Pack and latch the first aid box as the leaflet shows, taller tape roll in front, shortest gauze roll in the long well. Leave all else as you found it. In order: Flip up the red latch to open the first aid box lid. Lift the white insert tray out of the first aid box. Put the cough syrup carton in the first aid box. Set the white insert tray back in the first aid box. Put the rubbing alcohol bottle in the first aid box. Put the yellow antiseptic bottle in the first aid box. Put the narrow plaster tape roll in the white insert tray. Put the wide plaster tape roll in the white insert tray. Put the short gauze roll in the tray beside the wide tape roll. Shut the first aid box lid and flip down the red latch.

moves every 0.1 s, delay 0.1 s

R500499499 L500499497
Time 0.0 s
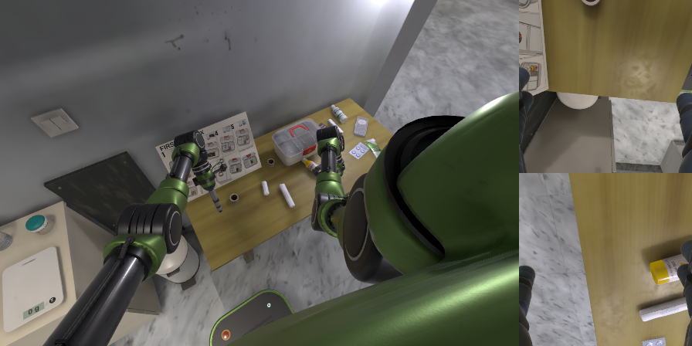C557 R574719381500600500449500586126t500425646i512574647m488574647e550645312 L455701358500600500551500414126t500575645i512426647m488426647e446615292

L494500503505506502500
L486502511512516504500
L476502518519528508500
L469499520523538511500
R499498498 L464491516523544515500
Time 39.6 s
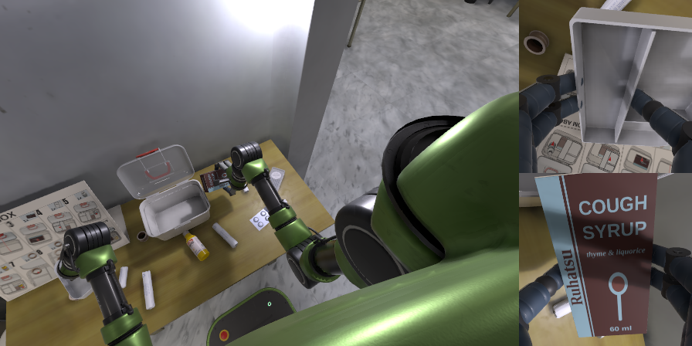C557 R465691370441569543466431564064t500460645i512541646m488541647e535654284 L373692294475594523434500425040t500528645i512472646m488472646e443655222

R480486486528461499500
R478487486528461498500
R477488486529462497500
R475490486529462495500
R475492486529462494500
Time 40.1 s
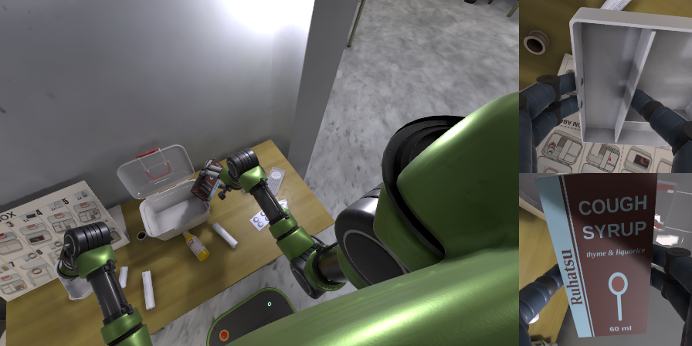C557 R455686364422556528443418503064t500460645i512541646m488541646e537655279 L373692294475594523434500425040t500528645i512472646m488472646e443655222

R474493485528462492500
R473495485528462491500
R471497485527462489500
R470499486527462488500
R469501486525462486500
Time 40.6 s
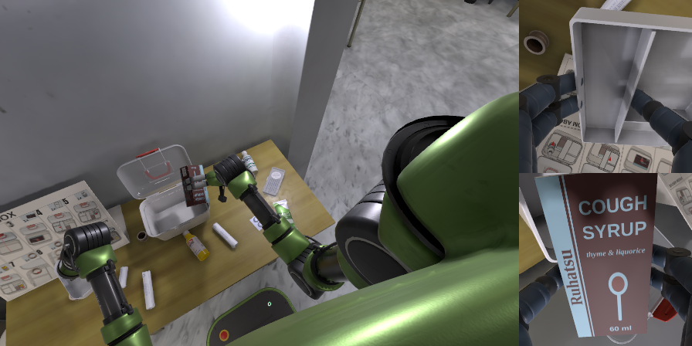C557 R442685358420560506449438440064t500460645i512541646m488541646e534655280 L373692294475594523434500425040t500528645i512472646m488472646e443655222

R469503486524462484500
R468505487522462481500
R469506487520462480500
R469507488519462478500
R470509488518463476500
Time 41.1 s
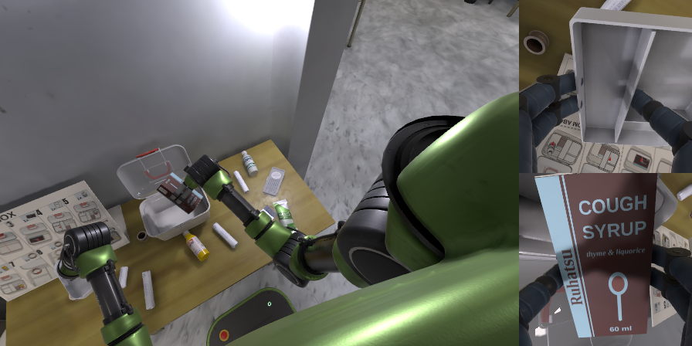C557 R429688352443581488483474405064t500460645i512541646m488541646e523652287 L373692294475594523434500425040t500528645i512472646m488472646e443655222

R470510488518463475500
R471511488518464474500
R473511488518465474500
R475512488517467475500
R480510489514472479500
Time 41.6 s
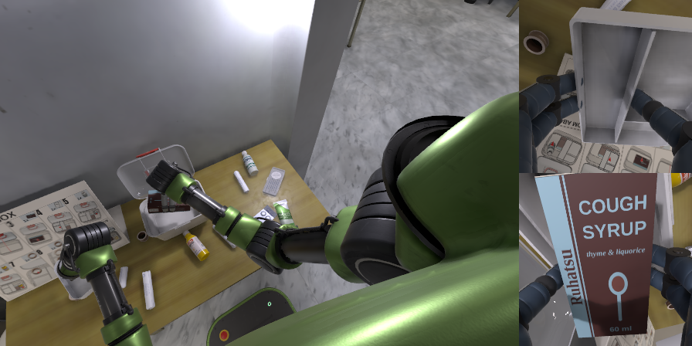C557 R418693347485599492530497405064t500460645i512541646m488541646e506646292 L373692294475594523434500425040t500528645i512472646m488472646e443655222

R486507491510479484500
R493503494506488491500
hold
hold
hold
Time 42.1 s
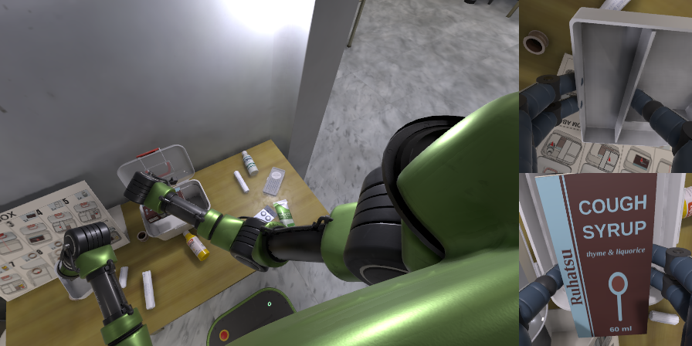C557 R414696345501600500548500412064t500460645i512541646m488541646e500643292 L373692294475594523434500425040t500528645i512472646m488472646e444655222

hold
hold
R502499500
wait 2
R502509500501499500500
R503520500
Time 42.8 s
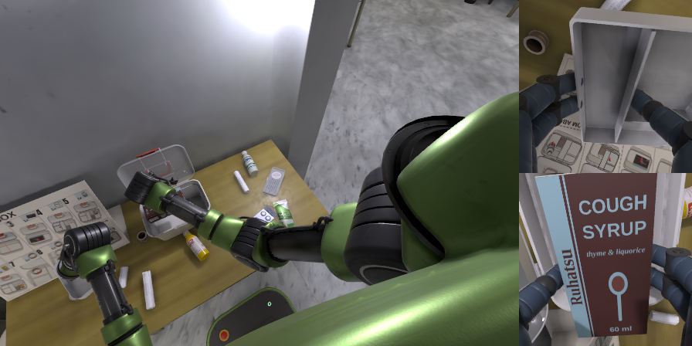C557 R414696345500600500548500412064t500460645i512541646m488541646e500643292 L373692294475594523434500425040t500528645i512472646m488472646e443655222

R503532500
R502537500
R501540499
R501540499
R502536499
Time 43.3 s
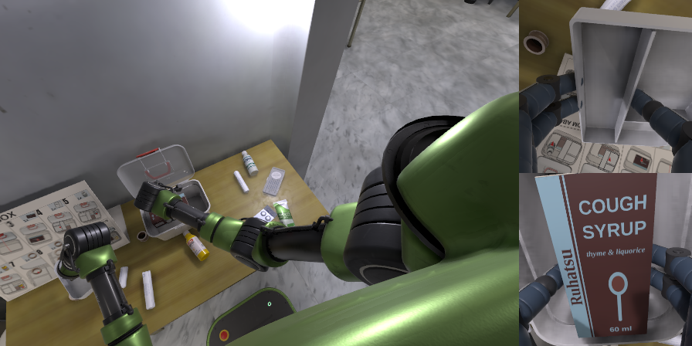C557 R415712346501600500548500412064t500460645i512541646m488541646e500642292 L373692294475594523434500425040t500528645i512472646m488472646e443655222

R502531499
R502525499
R501520499
R501515500
R501511500
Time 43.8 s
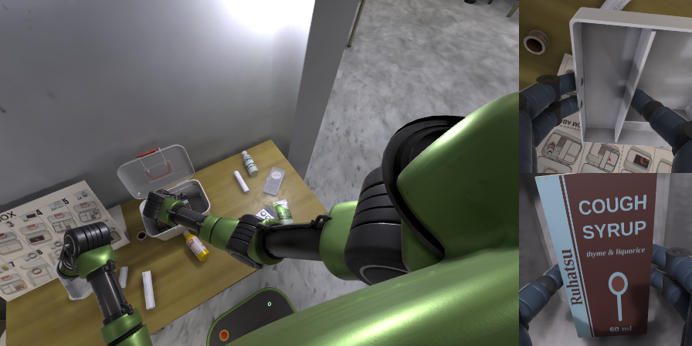C557 R415724345501600501549500413064t500460645i512541646m488541646e497640294 L373692294475594523434500425040t500528645i512472646m488472646e443655222

hold
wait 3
R501499499t500508499i500493499m500494499
Rt500501500i500499500m500499500
Rt500499500i500502500m500501500
Rt500497500i500503500m500503500
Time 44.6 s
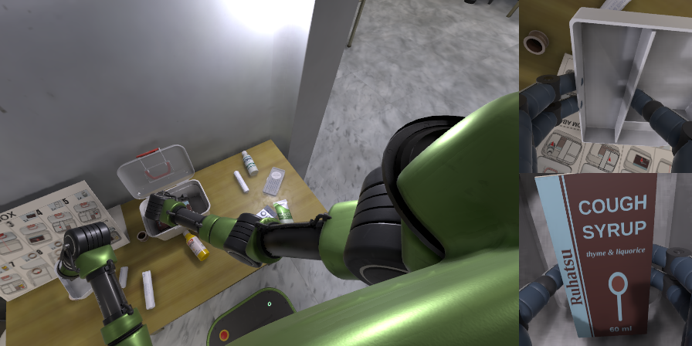C557 R415725345501600501548500413068t500458645i512543646m488543646e496640294 L373692294475594523434500425040t500528645i512472646m488472646e443655222

Rt500497500i500503500m500504500
Rt500493500i500506500m500507500 Li500507498m500505499
Ri500505500m500505500
Ri500503500m500503500
hold
hold
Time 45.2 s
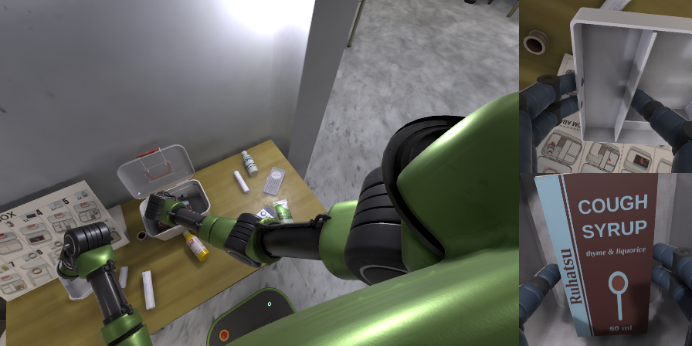C557 R415725345501600501548500413081t500451645i512548647m488549647e496640294 L373692294475594523434500425039t500529645i512472646m488472646e443655222

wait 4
R501496500
R501490500
R501479500
R501468500
R503457500499500501500
R505449502499502501500
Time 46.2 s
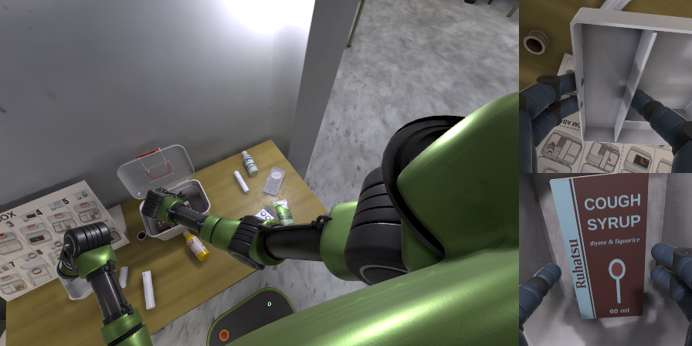C557 R415716346500600501548501413081t500451645i512548647m488549647e499642292 L373692294475594523434500425039t500529645i512472646m488472646e444655222

R515448508496507503500 L508499507500501500500
R529452518493515505500 L519499520499504500500
R546463528492522508500 L533498536499507500500
R560474535493527510500 L544498548498510500500
R569486539498531510500 L552499554498511500500
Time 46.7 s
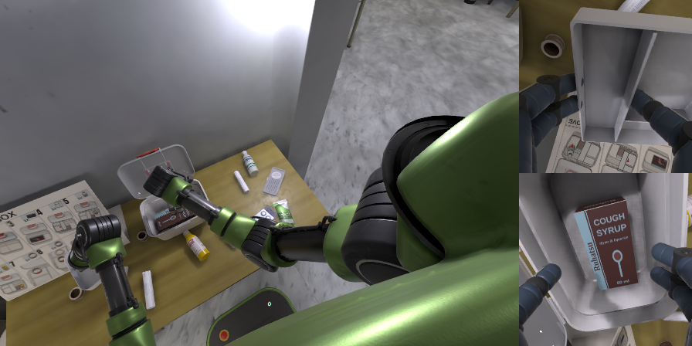C557 R428697354490599494528497404081t500451645i512548647m488549647e510647293 L382692304476594523429499429039t500529645i512472646m488472646e443655226

R572494540503534510500 L554499556499512500500
R572500540509536509500 L555501556499512500500
R571503540514537508500 L553502556500512500500
R570505541515539506500 L552506556500512500500
R568507543513539505500 L549511555502511500500
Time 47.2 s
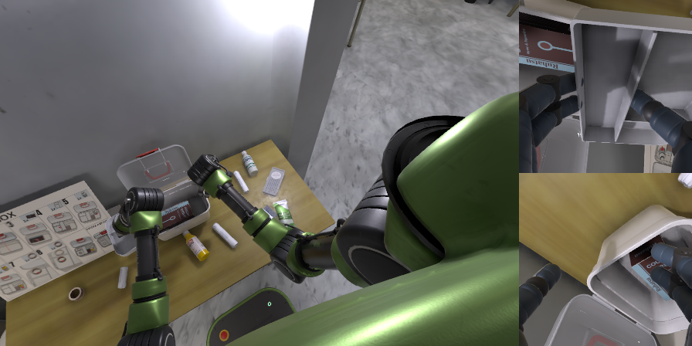C557 R457697371478596514475508403081t500451645i512548647m488549647e527653286 L404693328479595525418497443039t500529645i512472646m488472646e443652240

R567510546508540504500 L543515549502510499500
R566514547502541504500 L533516539503507499500
R565516547496542504500 L521512525502505499500
R563517546492542504500 L511507512
R557515541491537504500
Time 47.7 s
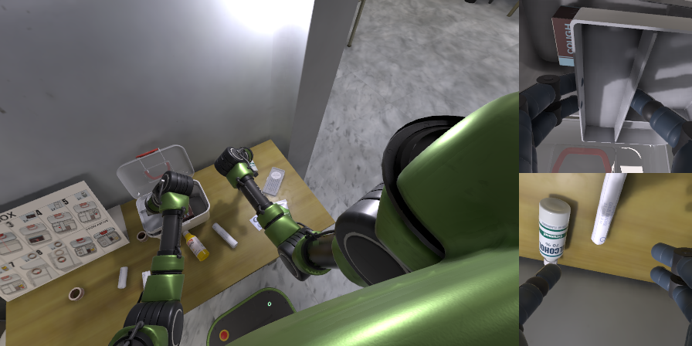C557 R486703391484595527424506435081t500451645i512548647m488549647e528652292 L417699344483594529413499451039t500529645i512472646m488472646e446649250

R546512532492530503500
R531507520495520502500
R516503510
L499499498501500500500
hold
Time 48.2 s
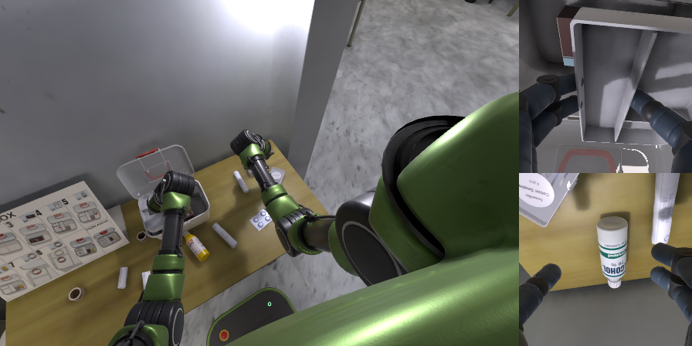C557 R499706400488596524409499459081t500451645i512548647m488549647e527649302 L418699344483594530412499452039t500529645i512472646m488472646e446649249

hold
L500499499
R500499499
hold
R500499498
hold
R499499498
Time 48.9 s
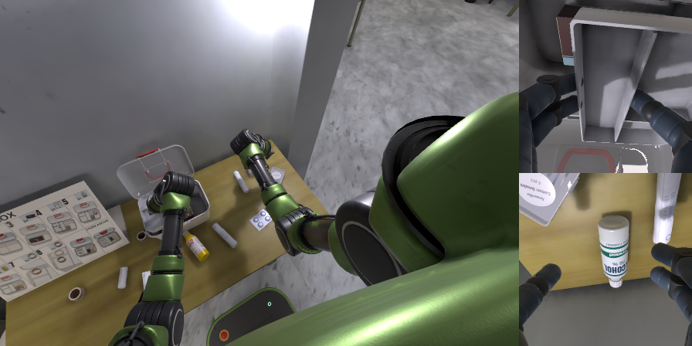C557 R499706400489596524409500459081t500451645i512548647m488549647e527649302 L418699344483594530412500452039t500529645i512472646m488472646e446649249

hold
hold
hold
L501505498
L502511498499500500500
L502516497
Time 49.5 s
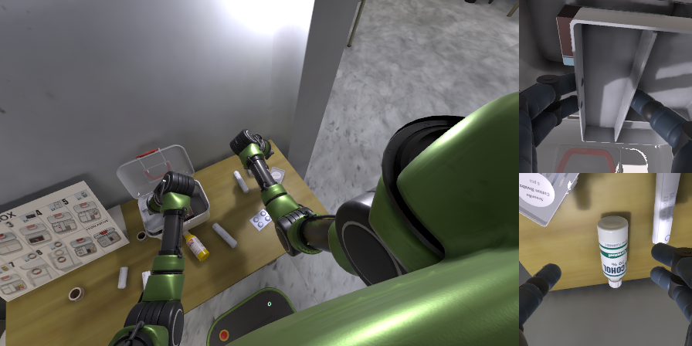C557 R499706400489596524409500459081t500451645i512548647m488549647e527649302 L418700344483594530412500452039t500529645i512472646m488472646e446649249

L500516498
L499515498
L498514498
L499511498
L499508498
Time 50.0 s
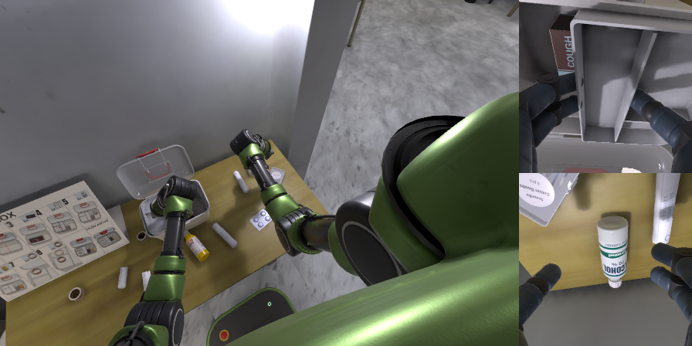C557 R499706400489596524409500459081t500451645i512548647m488549647e527649302 L418707344483594529412499452039t500529645i512472646m488472646e446649249

hold
hold
hold
R495507507t500505500i500496500m500496500 L500500499t500494498i500504499m500504499
R489515515499501499500t500506500i500495500m500495500 Lt500498500i500501500m500501500
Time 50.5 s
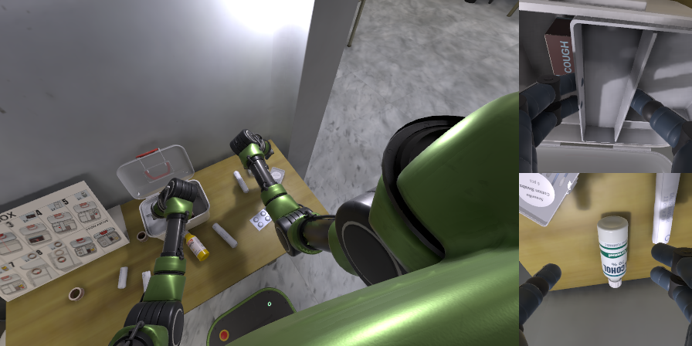C557 R498707401489596524409500459080t500451645i512548647m488548647e527649302 L418709343483594529412499452040t500529645i512472646m488472646e446649249

R483524523i500495500m500495500 Lt500501500i500499500m500499500
R480528525t500504500i500495500m500495500 Lt500502500i500498500m500498500
R483532520t500503500i500498500m500498500 Lt500503500i500497500m500497500
R489532512t500508500i500494500m500494500 L500498498t500504500i500496500m500496500
R495529504t500503500i500498500m500498500 L500493498t500506500i500494500m500494500
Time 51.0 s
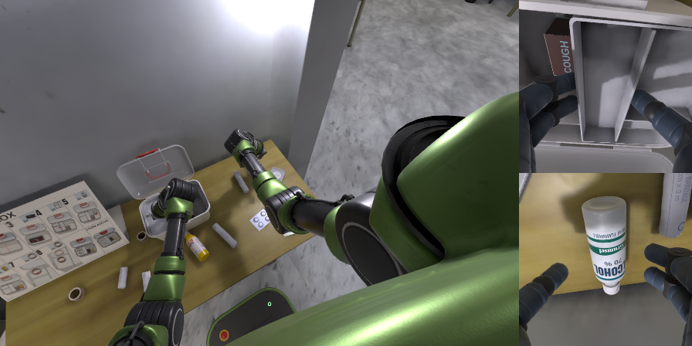C557 R492719410490597523408500460066t500459645i512542647m488542647e519640316 L418709343483594529412499452046t500532646i512469646m488469646e446649249

R498525500t500499500i500499500 L500487498m500496500
R499518499 L501478499500502498500
R500513498 L502471500499506494500
R500506499 L504462501498514485500
L507458501497522476500
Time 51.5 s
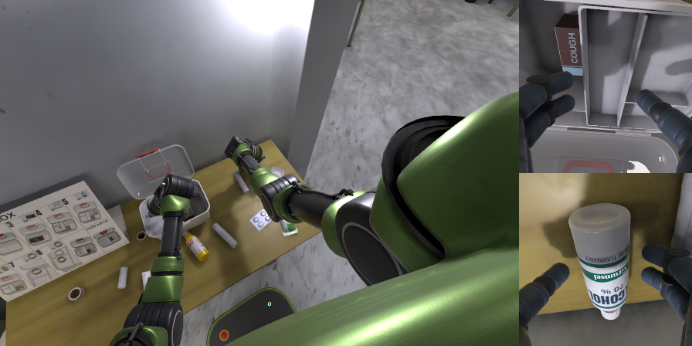C557 R491728410490597523408500460065t500458645i512540646m488540647e517637320 L419700343491595529410505457055t500537645i512464646m488465646e445649248

L511457502498529469500i500500501m500499501
R500499498 L515460503500534466500
L518462503503536465500
L520465503505537464500
L520466502506537465500
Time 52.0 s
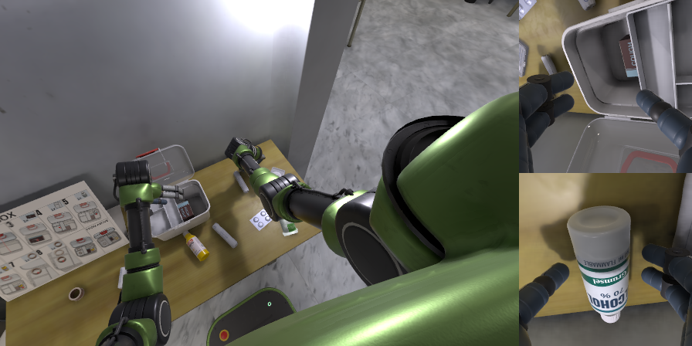C557 R491728410490597523408500460065t500458645i512540646m488540647e517637321 L427683345548585519413549502056t500537645i512464647m488464647e437647253

L520468501507535466500
L516472501507529472500
L512479500506521478500
L507487499504512487500
hold
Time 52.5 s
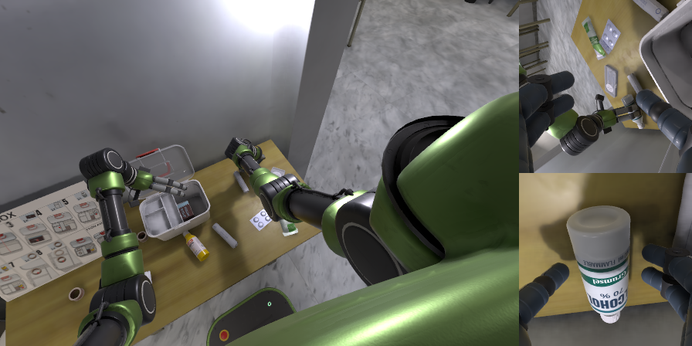C557 R491728410490597523408500460065t500458645i512540646m488540647e517637320 L434672345581559499445575537056t500537645i512464647m488464647e430642260

hold
hold
L501500499500500500500
Rt500504500i500496500m500496500 Lt500496500i500505500m500505500
Rt500512500i500488500m500488500 L500500500t500495500
Rt500512500i500488500m500488500 Lt500495500i500505500m500505500
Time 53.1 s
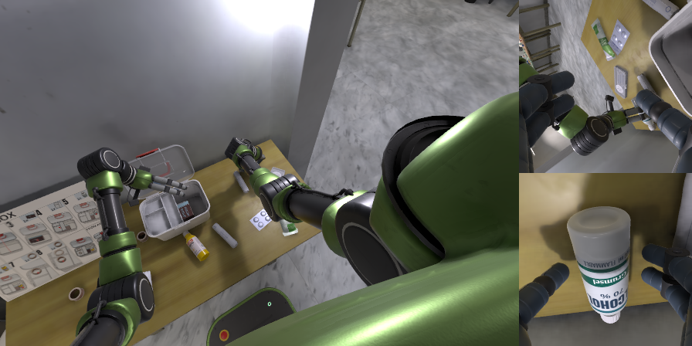C557 R491728410490597523408500460062t500460645i512539647m488539647e517637320 L434671345582558498447576538053t500535645i512466647m488466647e429642260

Rt500512500i500488500m500488500 Lt500498499i500502499m500502499
Rt500512500i500488500m500488500 L500499500t500491498i500508498m500508498
Rt500505500i500496500m500496500 Lt500496499i500503499m500503499
Rt500504499i500497499m500497499 Lt500490498i500508499m500508499
Rt500513496i500491497m500491497 Lt500503501i500498501m500498501
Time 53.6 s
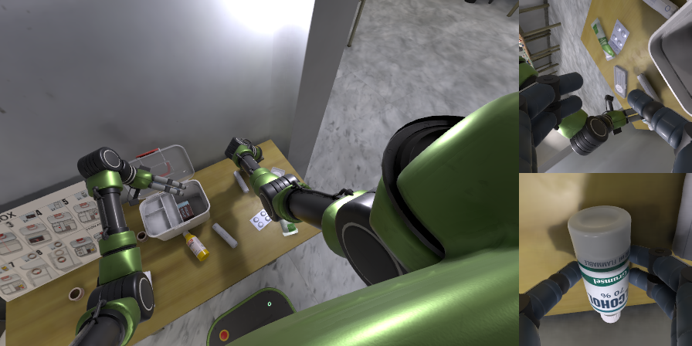C557 R491728410490597523408500460038t500472646i512527647m488527647e517637320 L434671345582558498447576538037t500527644i512473646m488473646e429641261

Rt500520492i500484495m500485495
L500499499500500499500
R501497499t500521493i500482495m500482495
R501491499
R501483499
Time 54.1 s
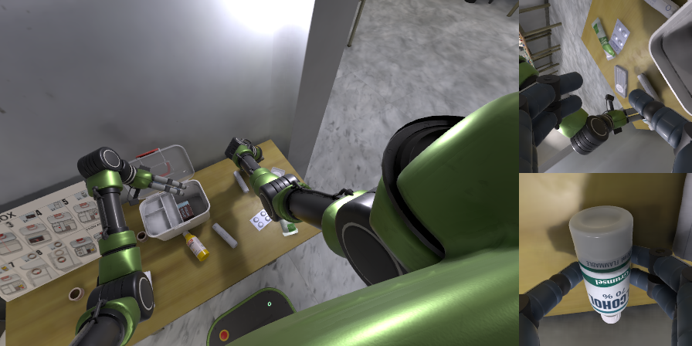C557 R491728410490597523408500460035t500474644i512527647m488527647e517637320 L434671345582557498448576538042t500530645i512471647m488471647e429641260

R500473498499499502500
R498466495496497505500
R495465487491490511500
R491467478487482517500
R486471466484474522500
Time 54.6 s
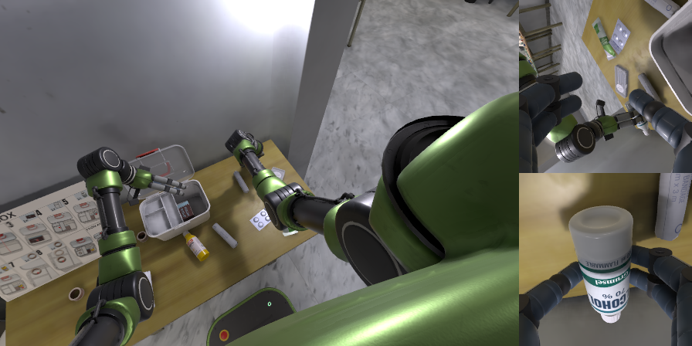C557 R490717408481597516411490455035t500474644i512526647m488526647e523643313 L434671345582557498448576538042t500530645i512471647m488471647e429641260

R482473457484469526500
R478475449485467528500
R476476445486466529500
R475476442487466529500
R475475440488466530500
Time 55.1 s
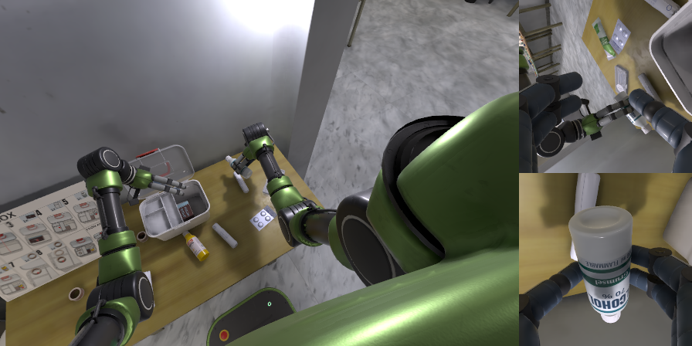C557 R480706388448583479450450429035t500474644i512526647m488526647e531648305 L434671346582557498448576538042t500530645i512471647m488471647e429641261

R474475439489467531500
R474476438489467531500
R475476439490468532500
R476477441491469531500
R481480451493475527500
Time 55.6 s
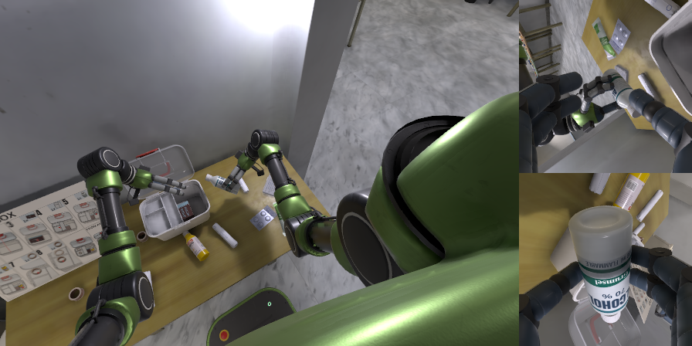C557 R469695361438550439514431429035t500474644i512526647m488526647e533650300 L434671346582557498448576538042t500530645i512471647m488471647e429641261

R486485463495481521500
R492491478497489513500
hold
hold
hold
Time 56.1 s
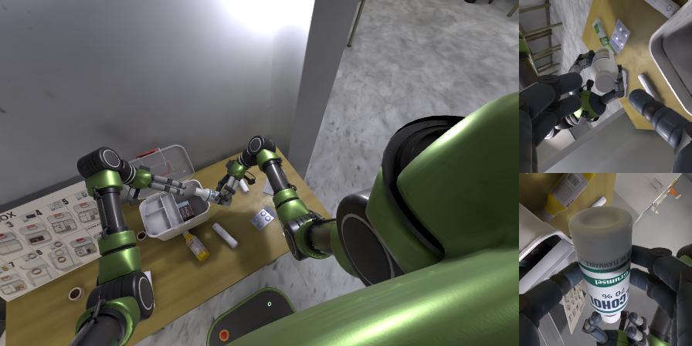C557 R465689349444532424545434439035t500474644i512526647m488526647e533651299 L434671346582557498448576538042t500530645i512471647m488471647e429641261

hold
L509503503500500501500
L517507507
L523511508499501501500
L523513506
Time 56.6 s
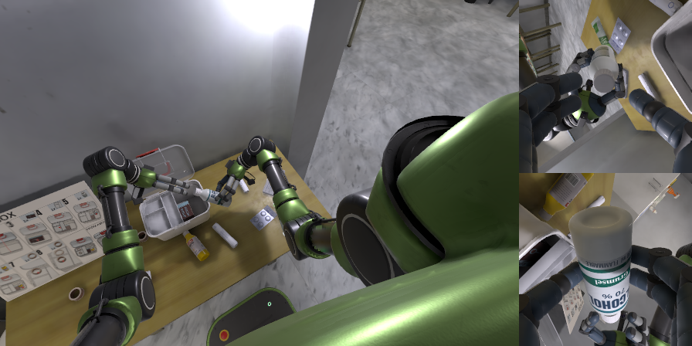C557 R465689349444532424545434439035t500474644i512526647m488526647e533651299 L438673348582558498447576538042t500530645i512471647m488471647e431641262

L522512502
L519512500
L515509498
L510507498
L506504498
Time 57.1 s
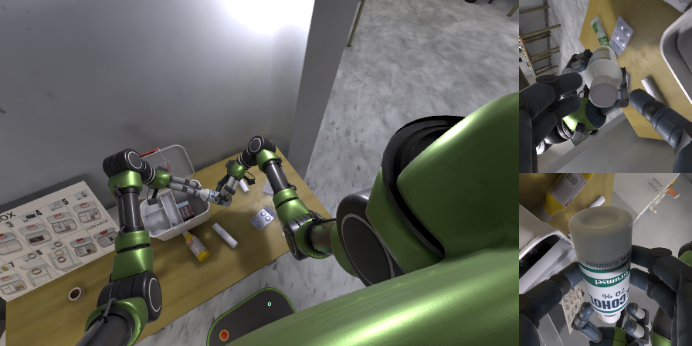C557 R465689349444532424545434439035t500474644i512526647m488526647e532651299 L446678348581558497447576538042t500530645i512471647m488471647e434642261

hold
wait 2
Lt500497500i500504500m500504500
Lt500489500i500512500m500512500
Lt500489500i500512500m500512500
Lt500489500i500512500m500512500
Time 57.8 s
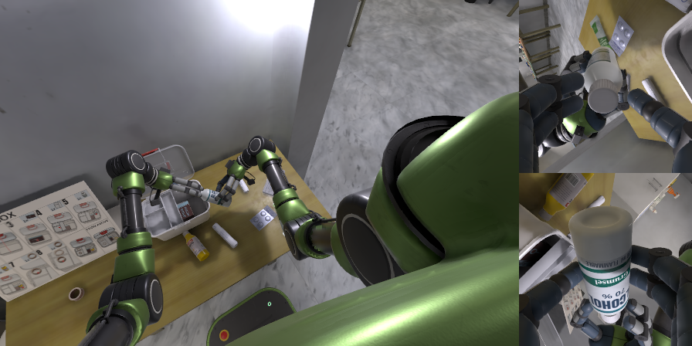C557 R465690349444532424545434439035t500474644i512526647m488526647e533651299 L446679348581558497447576538030t500525645i512477647m488477647e434642261

Lt500489500m500510500
Lt500495498i500504498m500504498
L500499499t500487494i500511495m500510495
Lt500481489i500517492m500516492
Lt500485493i500513495m500513495
Lt500484494i500514495m500514495
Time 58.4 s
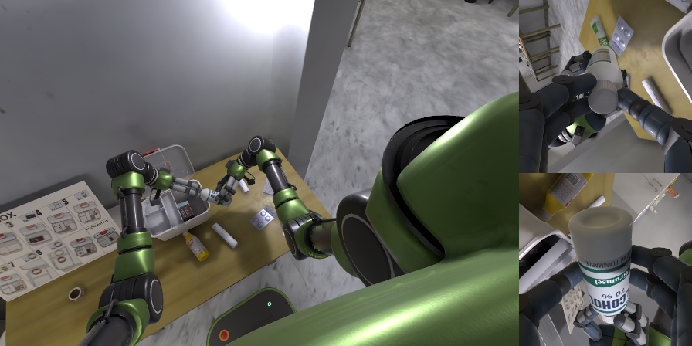C557 R464689349444532424545434439035t500474644i512526647m488526647e532651299 L447679348581558497447576538015t500516644i512484646m488484646e434642261

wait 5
L499498498
hold
hold
Lt500482492i500516494m500516494
Lt500479490i500518493m500518493
Rt500515496i500486496m500486496 Lt500477489i500520492m500520492
Rt500505499i500495499m500495499 Li500519492
Rt500499500i500501500m500501500
Rt500498500i500502500m500502500
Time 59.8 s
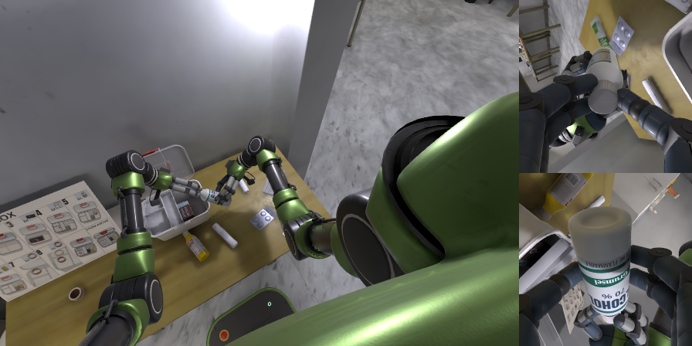C557 R464689349444532424545434439037t500472645i512526647m488526647e532651299 L446679348581558497447576538015t500516644i512485646m488484646e434643260

Rt500497500i500504500m500504500
Rt500497500i500504500m500504500
Rt500488500i500511500m500511500
Rt500487500
Rt500491500
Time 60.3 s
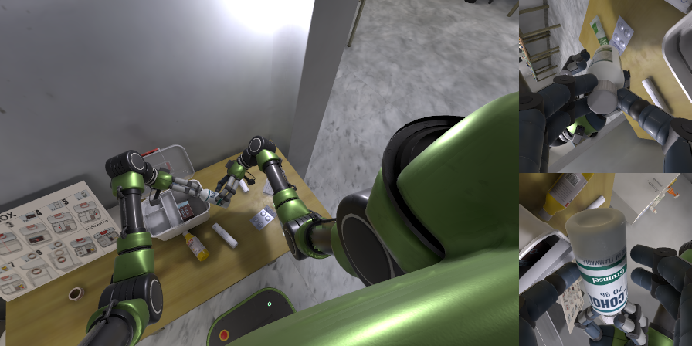C557 R465690349444532424545434439053t500464645i512534647m488534647e533651299 L446679348581558497447576538015t500516644i512485646m488484646e434642260

Rt500498501
R500499500
R503498503t500501500
R507495509
R515491518500501499500
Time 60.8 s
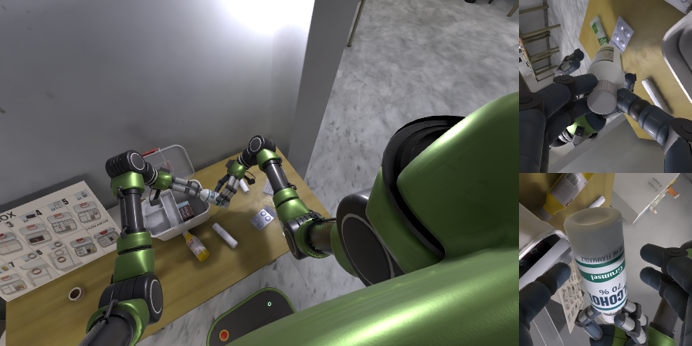C557 R465689350444532424545434439062t500459645i512539647m488539647e533650300 L446679348581558497447576538015t500516644i512485646m488484647e434643260

R522488526501502497500 L499499500501501501500m500521491
R530488531502508491500 L494494506505505508500
R536490532505516483500 L488488513509511516500
R544494528507527474500 L482481519512517525500
R550499522509536467500 L479478521512522531500
